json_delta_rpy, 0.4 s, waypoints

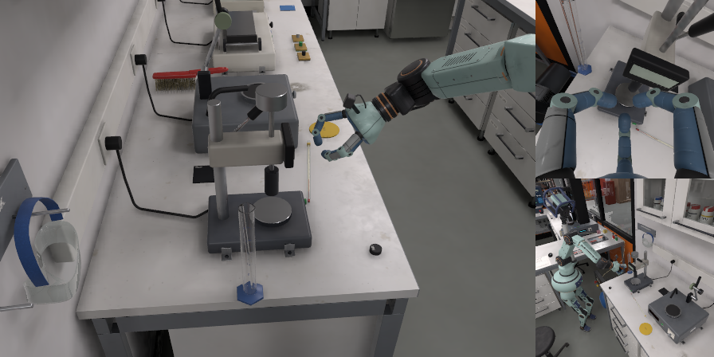R 637 -38 1144, 51 62 -59, 67 -72 -17, 26, tips 0 -21 132, 18 10 133, -18 10 132. Camera 161 690 1740, 52 -60 -61, -76 -65 -1

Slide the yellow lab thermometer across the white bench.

{"arm": {"position": {"x": 60.4, "y": -81.5, "z": -63.9}, "rotation": {"roll": -16.9, "pitch": 9.5, "yaw": -18.8}, "thumb": {"thumb_x": 0.0, "thumb_y": 0.1, "thumb_z": 0.0}, "index": {"index_x": 0.1, "index_y": 0.1, "index_z": -0.1}, "middle": {"middle_x": 0.5, "middle_y": 0.3, "middle_z": -0.1}}}
